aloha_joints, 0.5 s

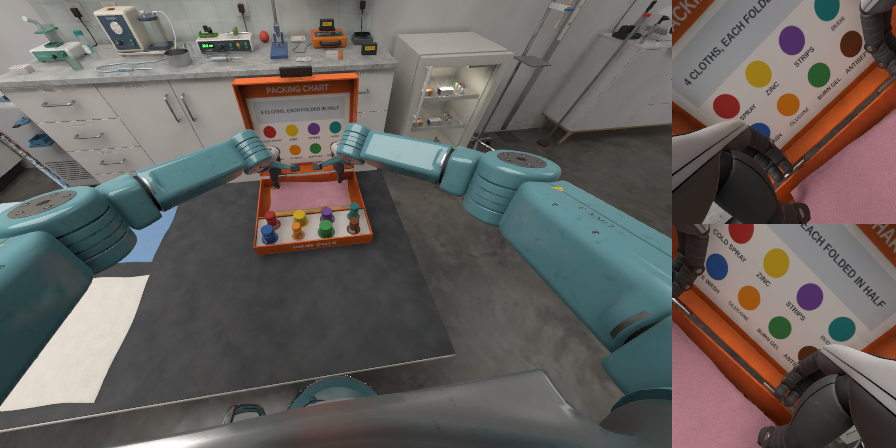R joints 83 15 -87 62 38 -55 62, 702 -94 72, 14 0 -99, 99 0 14, 36, tips 15 21 125, 21 72 125, 4 72 125. L joints 83 15 -87 62 38 -55 62, 702 93 74, 14 0 -99, -99 0 -14, 37, tips 15 -21 124, 21 -73 125, 4 -73 125. Torso joints 275. Base. Head -8 52. Camera 156 -10 523, 61 -9 -79, -14 -99 0
[1.456, 0.261, -1.511, 1.076, 0.663, -0.963, 1.083, 0.38, 0.015, -0.021, 0.124, 0.021, -0.073, 0.125, 0.004, -0.073, 0.125, 1.457, 0.265, -1.518, 1.075, 0.669, -0.955, 1.083, 0.37, 0.015, 0.021, 0.125, 0.021, 0.072, 0.125, 0.004, 0.072, 0.125, 0.275, 0.000, 0.000, 0.000, -0.139, 0.907]

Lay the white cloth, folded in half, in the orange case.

[1.529, 0.339, -1.509, 1.272, 0.776, -1.127, 1.099, 0.38, 0.016, -0.021, 0.124, 0.021, -0.072, 0.125, 0.004, -0.073, 0.125, 1.516, 0.344, -1.487, 1.274, 0.768, -1.134, 1.073, 0.37, 0.015, 0.021, 0.125, 0.021, 0.073, 0.125, 0.004, 0.072, 0.126, 0.275, 0.000, 0.000, 0.000, -0.139, 0.907]
